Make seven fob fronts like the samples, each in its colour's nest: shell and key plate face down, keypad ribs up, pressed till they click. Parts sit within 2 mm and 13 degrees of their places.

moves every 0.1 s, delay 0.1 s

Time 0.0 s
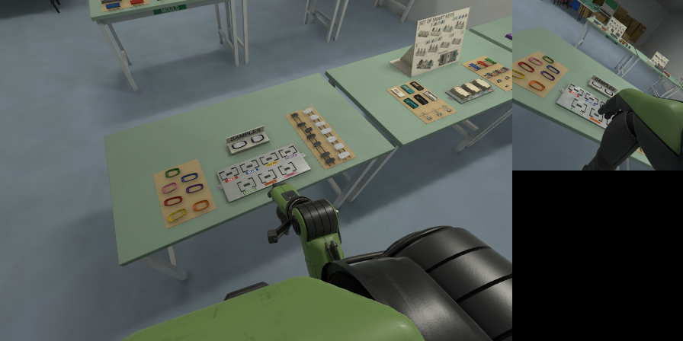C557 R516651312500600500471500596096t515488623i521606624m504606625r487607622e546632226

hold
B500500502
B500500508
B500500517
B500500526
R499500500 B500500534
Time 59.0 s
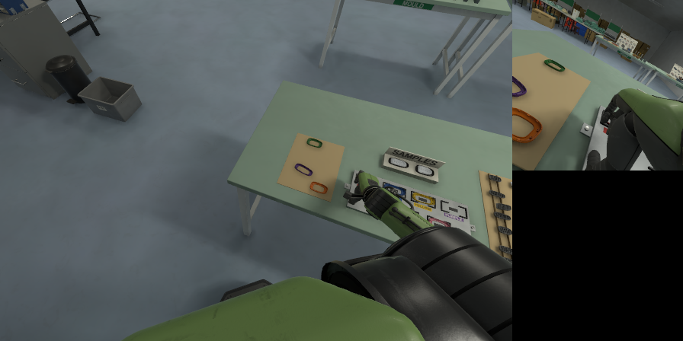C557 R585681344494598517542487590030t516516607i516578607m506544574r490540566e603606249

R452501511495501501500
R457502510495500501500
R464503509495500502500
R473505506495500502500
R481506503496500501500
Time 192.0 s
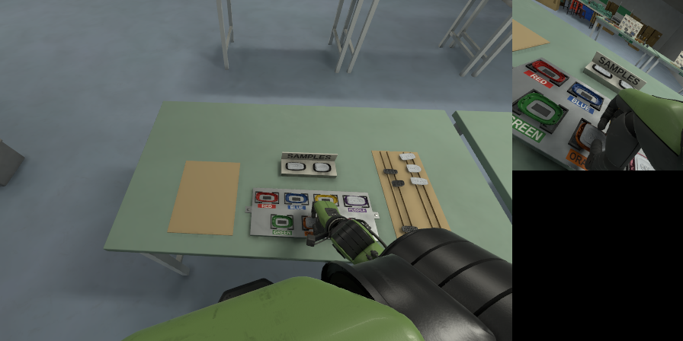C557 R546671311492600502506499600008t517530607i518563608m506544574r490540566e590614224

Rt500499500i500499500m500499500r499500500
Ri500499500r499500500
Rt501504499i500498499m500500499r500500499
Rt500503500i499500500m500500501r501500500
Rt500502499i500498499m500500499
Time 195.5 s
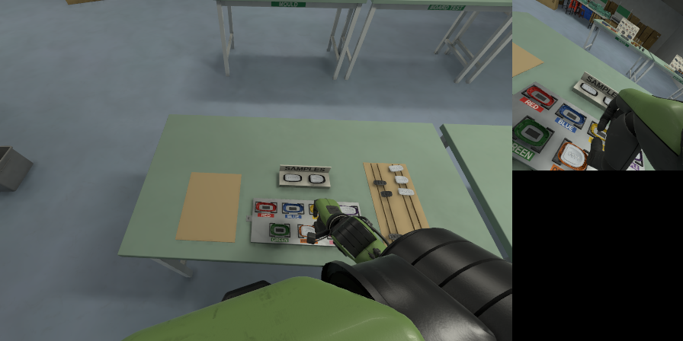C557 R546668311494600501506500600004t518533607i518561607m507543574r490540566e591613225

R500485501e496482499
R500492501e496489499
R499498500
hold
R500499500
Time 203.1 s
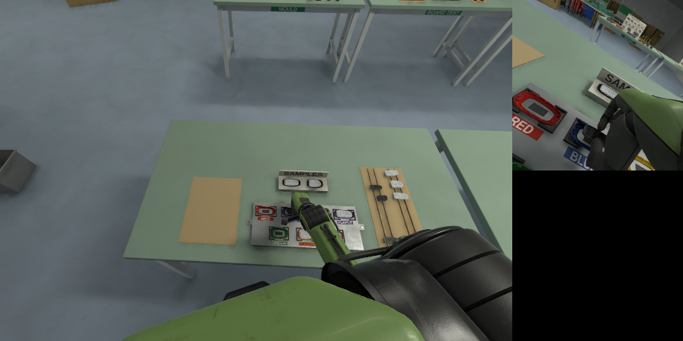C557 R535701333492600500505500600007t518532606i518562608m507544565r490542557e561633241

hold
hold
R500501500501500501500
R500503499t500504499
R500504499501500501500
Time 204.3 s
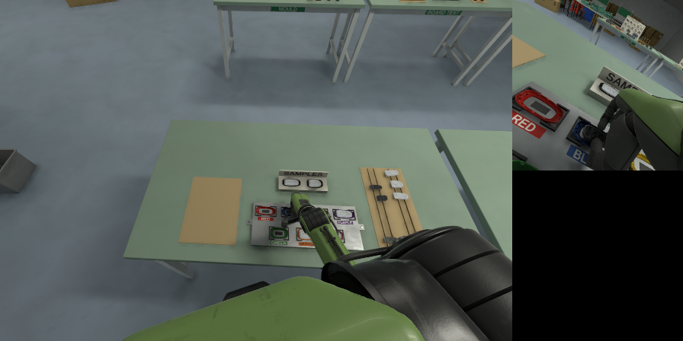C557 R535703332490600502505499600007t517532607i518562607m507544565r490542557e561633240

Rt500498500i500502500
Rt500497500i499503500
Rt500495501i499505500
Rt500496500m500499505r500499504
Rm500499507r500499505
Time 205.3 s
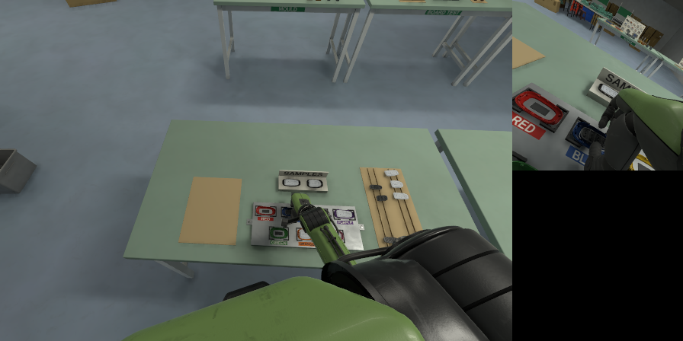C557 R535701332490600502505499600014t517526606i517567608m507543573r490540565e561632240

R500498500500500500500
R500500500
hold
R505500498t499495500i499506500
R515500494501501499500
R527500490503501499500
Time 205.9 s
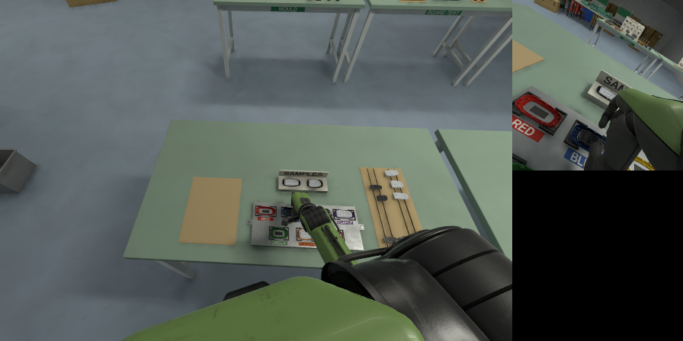C557 R536700332491600502506499600016t517525606i517568608m507543574r490540566e562632239

R537500486503501498500i500501500
R543500485503501498500
R547500484503500499500
R550500483503500499500
R551500483502499499500
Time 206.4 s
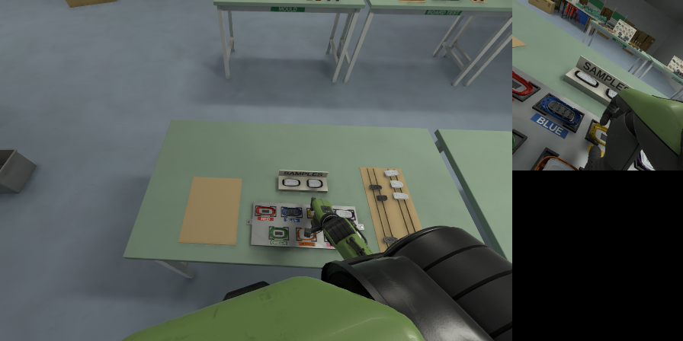C557 R555700325493600507507493600022t517521606i517573608m507543574r490540566e580624234

R551500484501498499500
R552500484500498500500
R551500485499498500500
R550501485499498500500
R550500484498498501500
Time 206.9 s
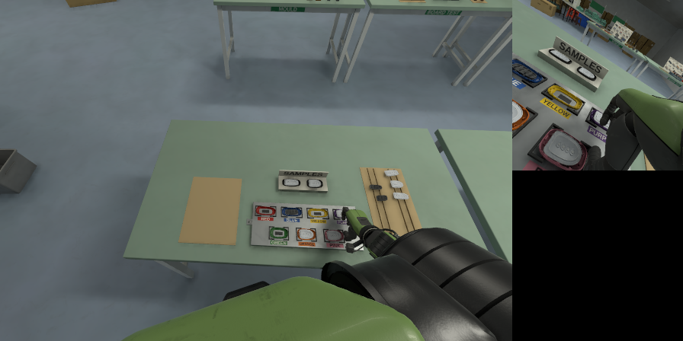C557 R583699316494599508504492600022t516521606i517573608m507543574r490540566e601607233

R551499484498498501500
R551498484497498501500
R550496483497498501500
R550493483497499501500
R549491483497499501500
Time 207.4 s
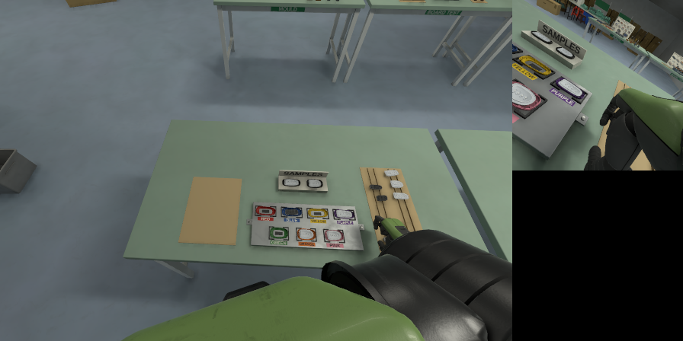C557 R610698306491600504500496600022t516521606i517573608m507543574r490540566e611593238

R548489483497499500500
R547487483497499500500
R541486484497500500500
R534487486
R523491490499500500500
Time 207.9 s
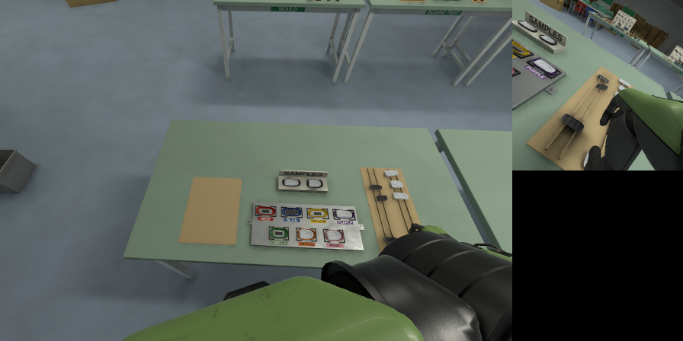C557 R634692297490599499498501600022t516521606i517573608m507543574r490540566e616585242

hold
hold
R499500500
hold
R500502500
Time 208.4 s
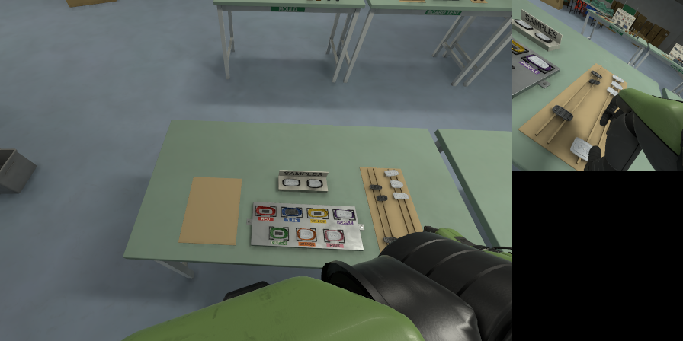C557 R640690294490599498498502600022t516521606i517573608m507543574r490540566e617584243

R500509500e501508501
R500517500e500517500
R500523500e500522500
R500523501e500523500
R500519501e501519501
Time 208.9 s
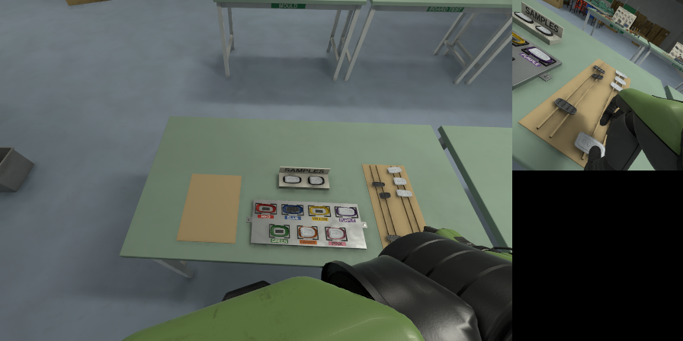C557 R640690294490599498499502600022t516521606i517573608m507543574r490540566e617583243

R500511501e501511501
hold
hold
hold
hold
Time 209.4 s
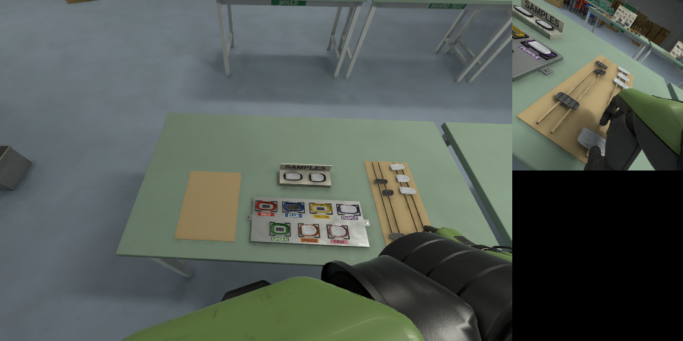C557 R641690295490599498498502600022t516521606i517573608m507543574r490540566e617584243

R500505500501501498500
R501510500502501496500
R500510500502501496500
R499508500501500496500
R500506500500500497500
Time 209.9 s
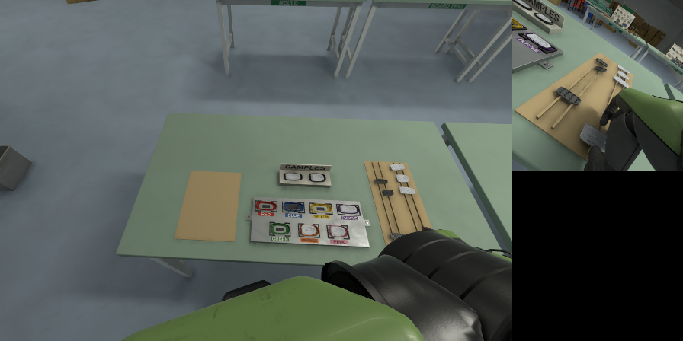C557 R641693295494600500500500600022t516521606i517573608m507543574r490540566e615587242

R500504500500500498500
hold
hold
hold
R500502500500501500500i500501501
hold
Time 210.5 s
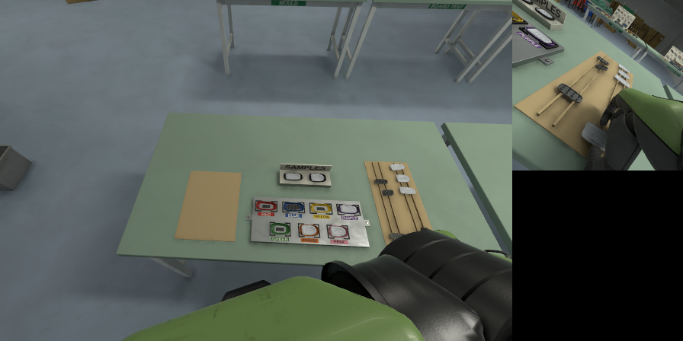C557 R641694295497600500500500600022t517521606i517572607m507543574r490540566e615588241

Ri499501501
hold
Ri499502501
Rt501504500i500497501
Rt501511500i501490501
Rt500502500i500498500
Rt500503499i500498499m500500497r500500497
R500501499t500501499i500499499
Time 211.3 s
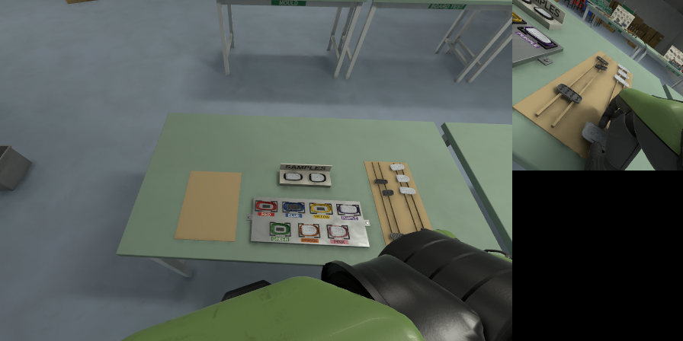C557 R641694295497600500500500600014t517527606i517567607m507543574r490540566e615588241

R500495499498499502500t500502500m500500497r500500497
R499489501497498503500m500500497r500500497
R494487509497497502500t500503500i500497500m500500497
R488488517498496501500m500500497r500500497
R478491523500496501500i500498500m500500497r500501498
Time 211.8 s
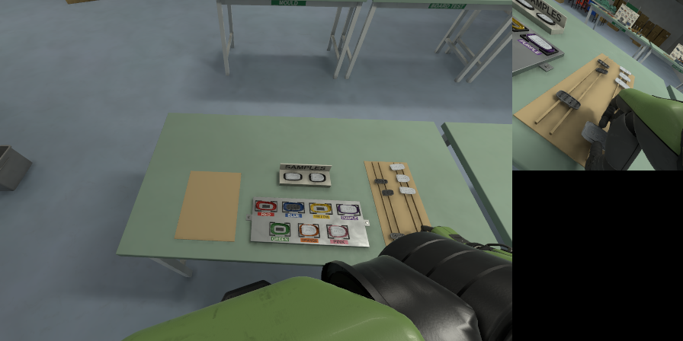C557 R639690297495600497497503600013t517527606i517567607m507544568r490540561e617584243

R470495526501496501500t500502500
R462498527m500501500r500501500
R456499526502499500500t501502499m500500501
R453500523503499499500r500500501
R451499520504500499500
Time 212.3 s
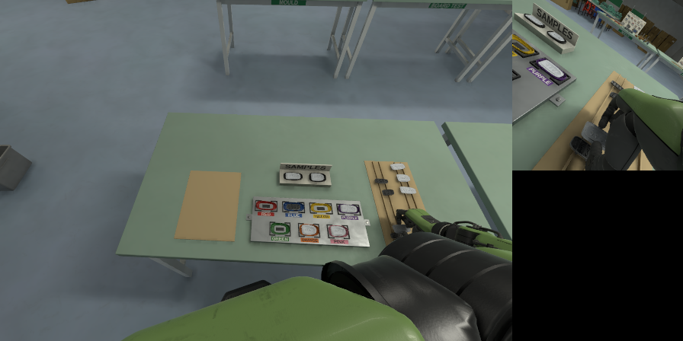C557 R621688311494600498492501600013t517528606i517567607m507544567r490541560e619580248

R450499517505502499500
R450499515505502499500
R450498513504503500500
R449498511504504500500
R448499510503504500500
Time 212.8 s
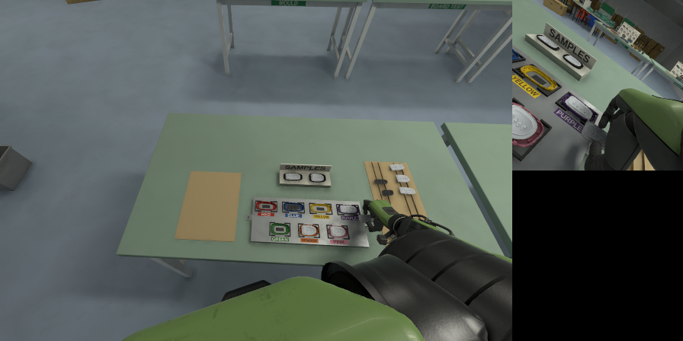C557 R594688320496600507496493600013t518528606i517567607m507544567r490541560e614590243

R448499509503504500500t499503499i500497499
R449499509502504500500
R449499509501504500500r500500499
R449499509499504501500t500502499
R449500510498503502500r500501500
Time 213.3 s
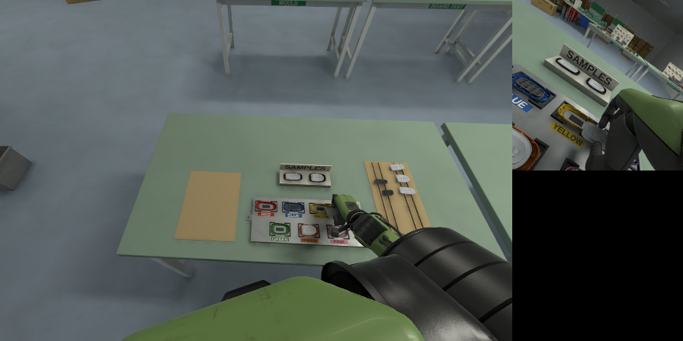C557 R567688326497599510504490599013t517528606i517567607m507544567r490541560e598610236

R449500511498502502500r500500501
R450500511497501503500
R455502509496500503500
R462504507496499502500
R471505505496499502500
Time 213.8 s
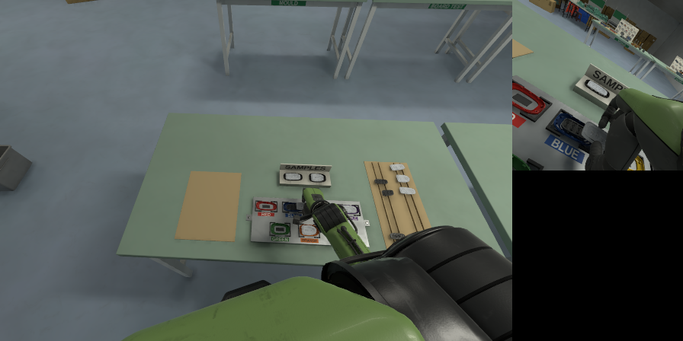C557 R541688331493600505507496600013t517528606i517567607m507544567r490541560e573628237

R480505503
R489503502499500501500
hold
hold
hold
R500502498501499500500
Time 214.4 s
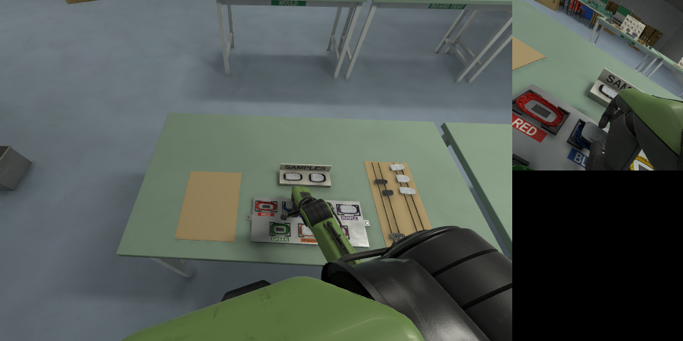C557 R534690333491600501506499600013t517528606i517567607m507544567r490541560e563632239

R500503498
R500503498
R500502500
hold
hold
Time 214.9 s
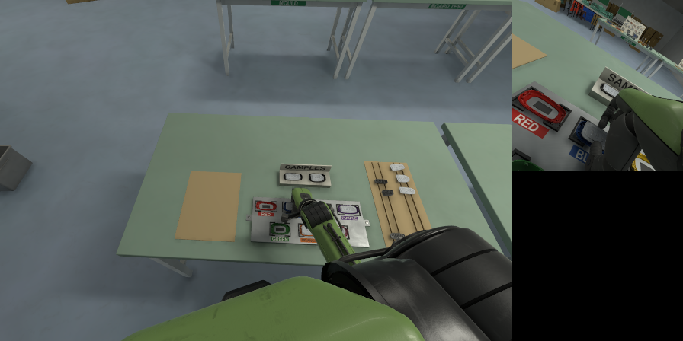C557 R534691332491600502505498600013t517528606i517567607m507544567r490541560e563632238

hold
Rt500501500i500499500
Rt500499500i500499500
Rt500498500i500502500
Rt500497501i500503500
Rt499495500i499506500m500500501r500500501
Rm500500504r500499503
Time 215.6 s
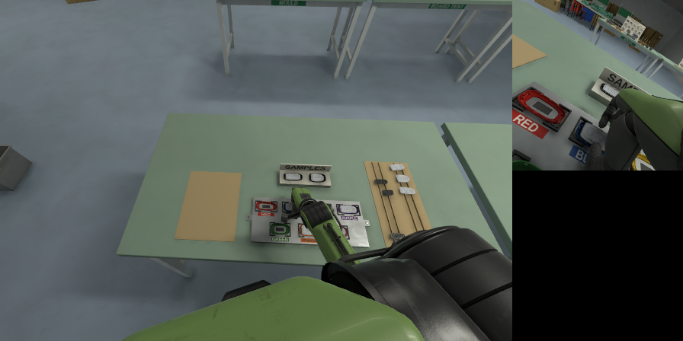C557 R534691332491600502505498600016t517525607i517569608m507544567r490541560e563632238

Rm500500505r500499504
Rt500499500m500500505r500499504
R500499500
R500496500r500500502
R500495499m500500501
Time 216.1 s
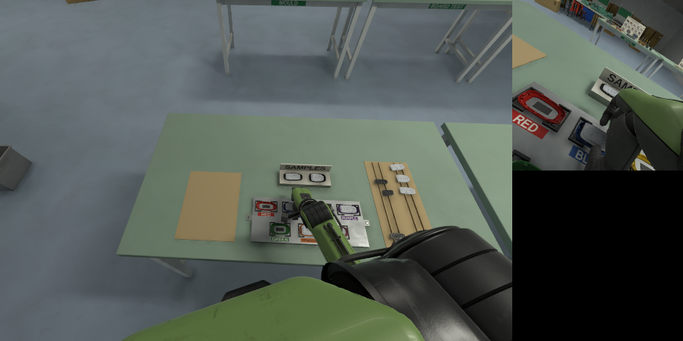C557 R534691332491600502505498600021t516522606i517573608m507543573r490540565e563632239

hold
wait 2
Rt501508500i501492500
Rt501506500i500499499
Rt500503499i500497499m500500498r500500498
Rt501503500i501495500m499500500r500501500
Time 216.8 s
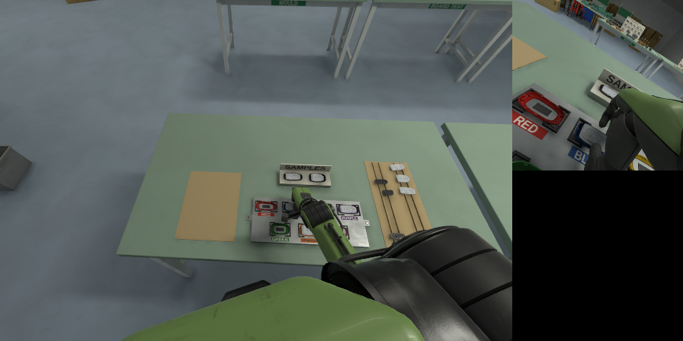C557 R534690332491600502505498600014t517527606i517568608m507543574r490540566e564631238

Rt500506500i500496501r500500501
Rt500504501i500496501r500500501
Rt500501500i500495500m500500501
Rt501500500
Rt500501500
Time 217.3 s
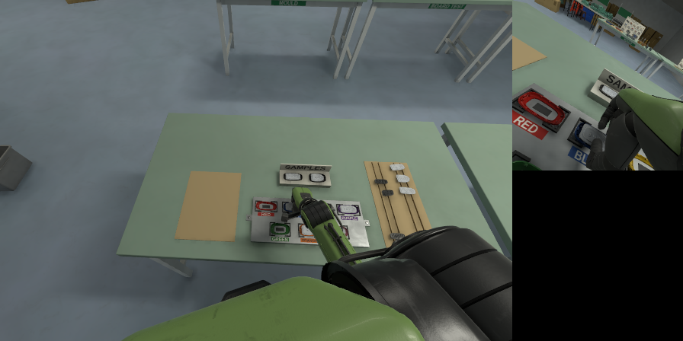C557 R534690332491600502505498600008t517531607i517564608m506543574r490540566e564631238

Rt500499500i500499500
Rt500501499i501497499m500500499r500500499
Rt500501500i500499500m500501500r500499500
R501501501t500502499i500498499r500500499
R503503501499500499500t500501500i500501500r500500501
R503505501498500498500i500501500m500500501
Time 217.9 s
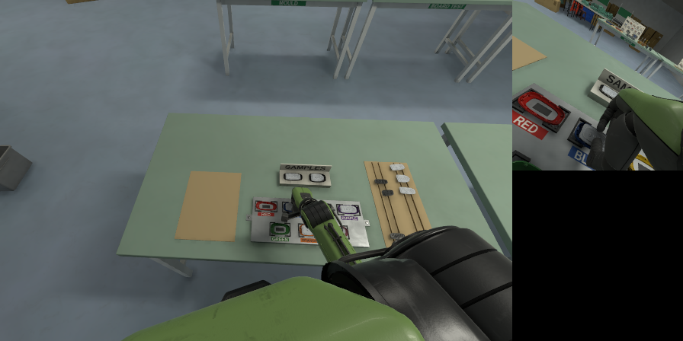C557 R534690332491600502505498600005t518532606i518560608m506544574r490540566e564631238

R502506501
R500506500
R500507499500500500500t500500501
R500508499
Ri499501502
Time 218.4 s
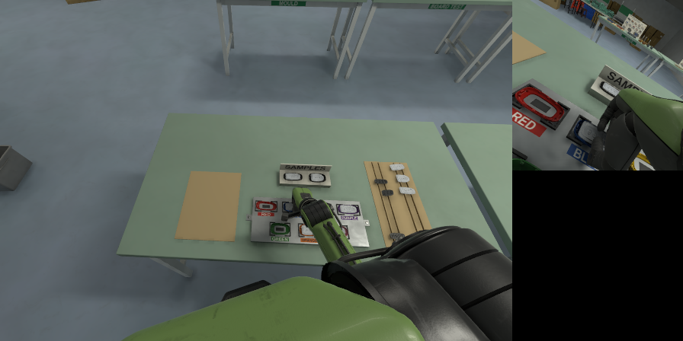C557 R535692333493600501505500600004t517534605i518560607m506543574r490540566e563632240

R501503500
R501498500
R501493500t500499502
R500489500t500499501
R500489499
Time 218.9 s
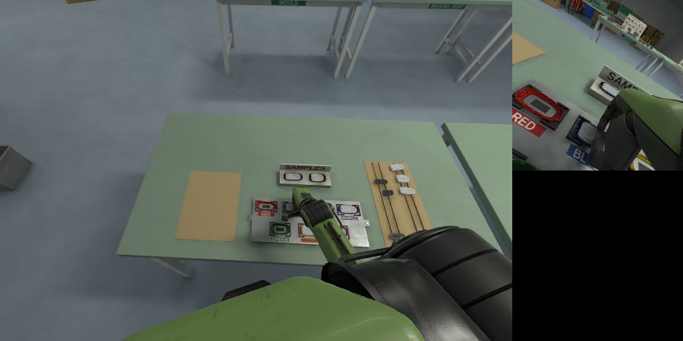C557 R535691332493600500505500600004t517533607i518561609m506543574r490540566e564632239

Ri500500499
R500498500t500500499
hold
R500500501500500500500
hold
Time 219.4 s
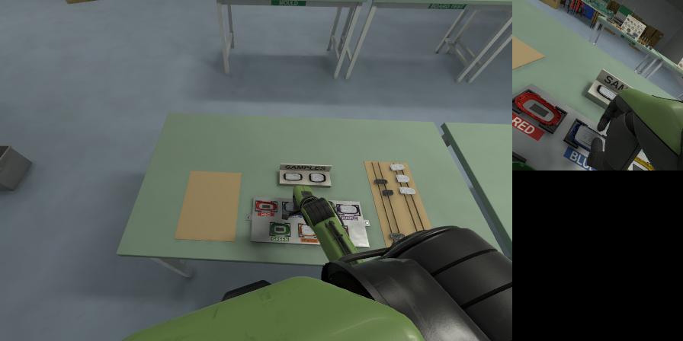C557 R535688332493600501505500600005t517533606i518561608m506544574r490540566e564631239

R500499500
R500495500e500496500
R500487500e500488500
R500481500e500481500
R500480499e500480500
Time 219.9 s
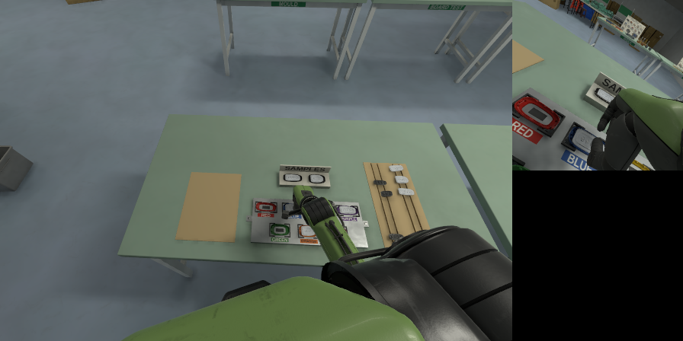C557 R535687332493600501505500600005t517533606i518561608m506544574r490540566e564632239

R500485499e500484500
R500493500e499492500
hold
hold
hold
hold
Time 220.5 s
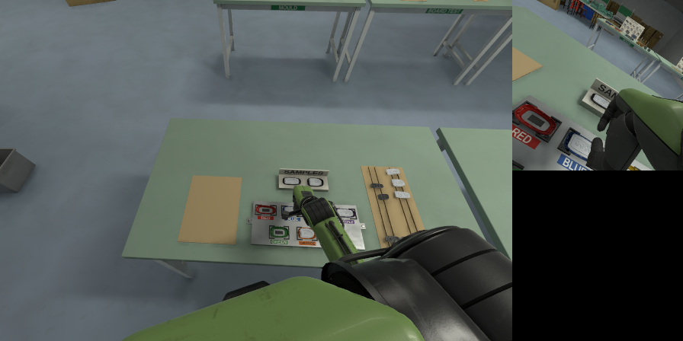C557 R535688332493600501505500600005t517533606i518561608m506544574r490540566e564631239

R509503497500500499500t500492502i499507500
R520506493501501498500
R531509489501501497500
R538510488502501497500t500498499
R543510487502501497500i500501500
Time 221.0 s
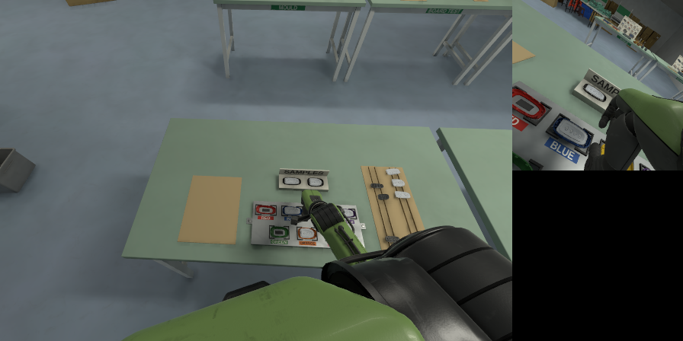C557 R545691329497600502506499600016t517525608i517568608m506544574r490540566e571629237

R546510486501501497500
R548509486501500496500
R548507487
R548506488500499497500
R549505488500499497500
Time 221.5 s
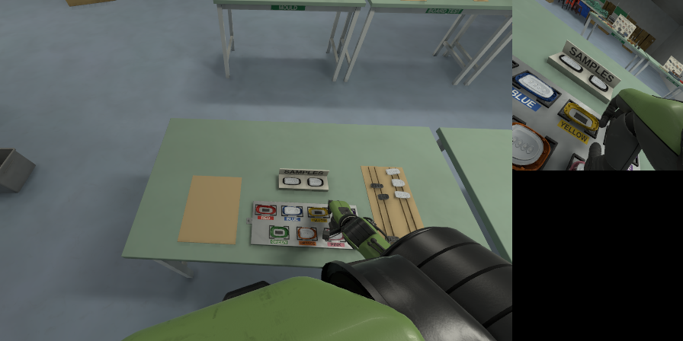C557 R570696321502600504506496600016t517525607i517569608m506544574r490540566e591616234

R549503488499498498500
R549502488499498498500
R549502488498498498500
R549501488498499498500
R549501488498499498500
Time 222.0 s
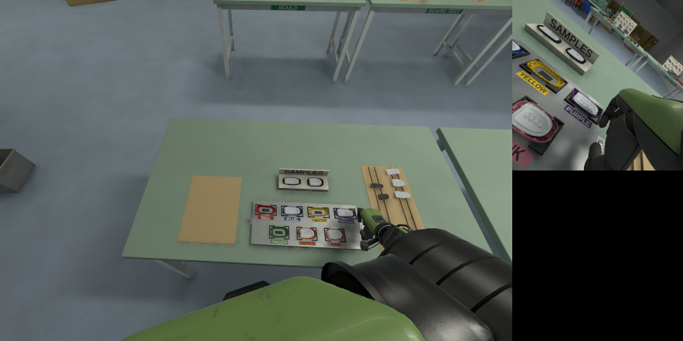C557 R596697314505600502503498600016t517525607i517569608m506544574r490540566e606601236

R547500488498499499500
R541500487498499499500
R535501488498500499500
R526502490
R518502492499501499500
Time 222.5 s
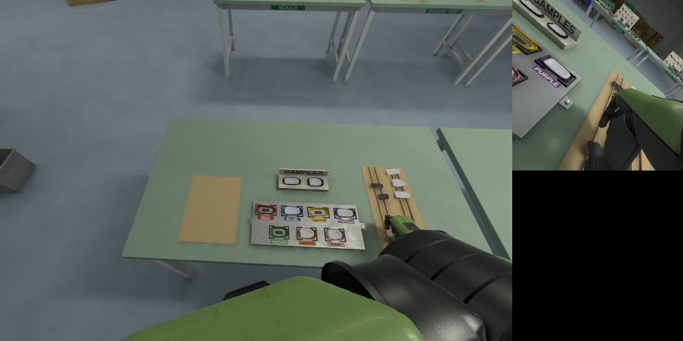C557 R618697307507600498502502600016t517525607i517569608m506544574r490540566e613591240

R510501495
hold
hold
hold
R499505500501501500500
R499510499
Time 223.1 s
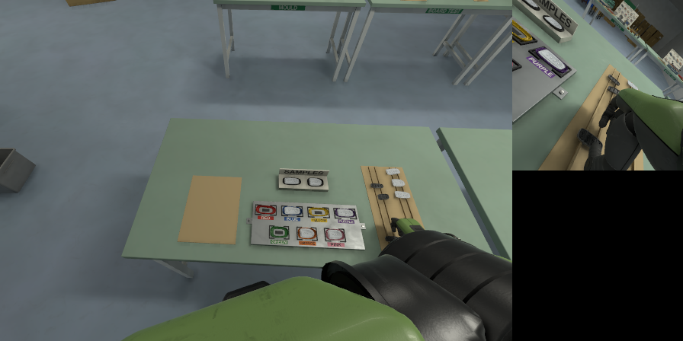C557 R622698306507600497502502600016t517525607i517569608m506544574r490540566e614590240

R499510499501501499500
R500508500501501498500
R500506501
R500504501
hold
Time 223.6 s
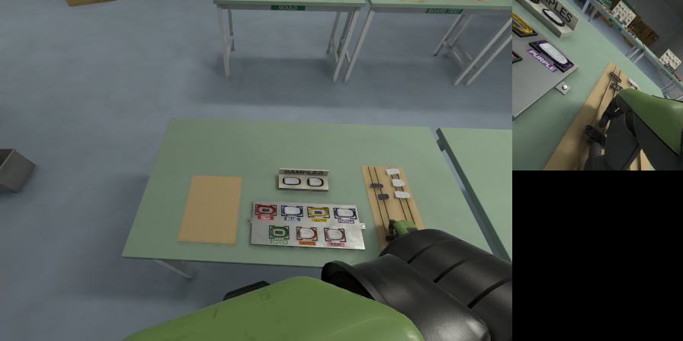C557 R622702306509600499504500600016t517525607i517569608m506544574r490540566e610596239

hold
hold
Rt500509500i501492500
Rt500504500i500498500r500500499
Rt500504499i500497499m500500497r500500497
Rt500503500i500495500m500500499r500500499
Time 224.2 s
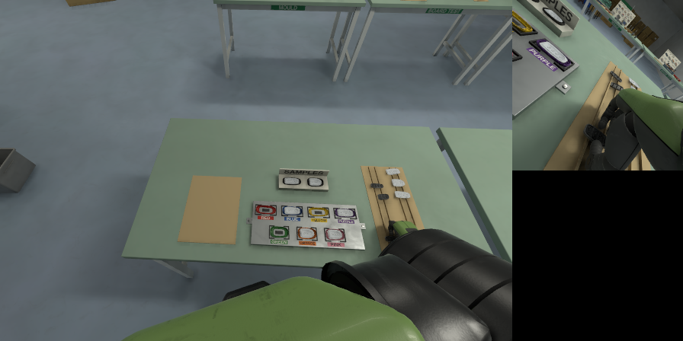C557 R622703306509600499504500600009t517531607i518564608m506544574r490540566e610596239

Rt500506500i500495500m500500501r500500501
Rt500501500m500500502
Rt500498499i500499499m500500501r500500501
Rt501500498i501496497m500500497r500500498
R500497499499500500500r500500497
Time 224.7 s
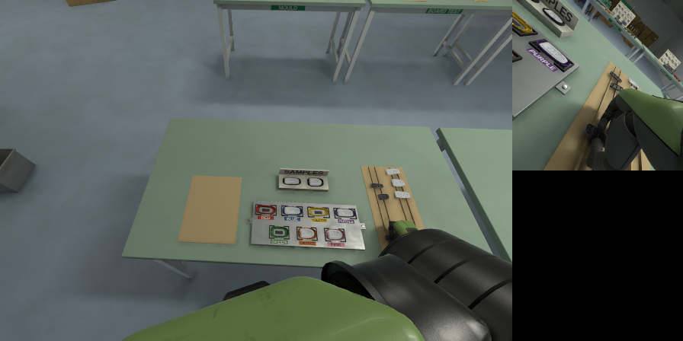C557 R622702306509600500504500600007t517531607i518563608m506543574r490540566e610596239

R499491500498500501500t501504499i501496499m500500497
R496487503499499501500m500500497r500500497
R490487510499498500500m500500497r500500497
R480490514500498499500t500504498i500496499m500500497
R470493517501499499500t500505498m500500497r500500497
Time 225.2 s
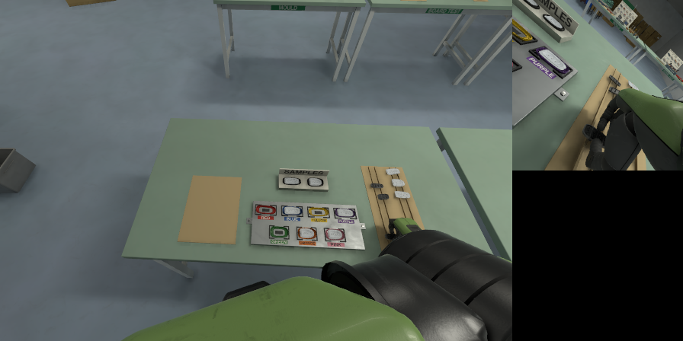C557 R620698307509600498503502600007t518531607i518561608m506543569r490540562e613592240

R462496518502500500500
R456498517503500500500i501495498m500500497r500501498
R453499517503500499500
R453500517502501499500
R453500516t500504498m500501499r500501499
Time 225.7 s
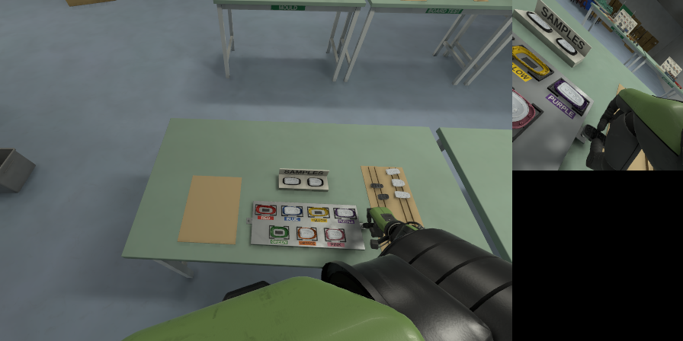C557 R600696317510599502502498600006t518531607i518561608m506543565r490541559e608599239

R452500516501501501500
R453499517500501501500
R453499517
R456500516499500501500
R461502514498500502500
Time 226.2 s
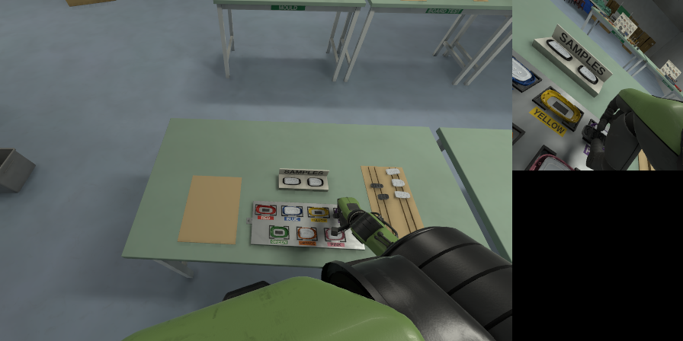C557 R575696326510599503504497600007t518531607i518561608m506544564r490542558e592616238

R470504510
R479506506498499501500
R487506503
R494503501499500500500
hold
